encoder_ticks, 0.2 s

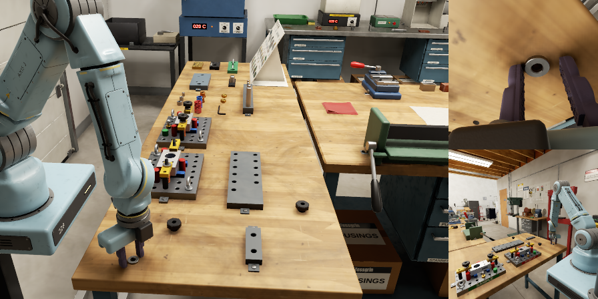R joints 20 35 -6 132 9 16 -2, 405 -154 4, 0 0 -100, -63 -77 0, 33. Torso joints 569. Base. Camera 617 -812 600, -4 89 -45, 100 5 2
2271,2441,1985,3546,2156,2233,2024,33,569,0,0,2048

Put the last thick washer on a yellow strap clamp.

2273,2446,1987,3546,2159,2227,2025,33,569,0,0,2048
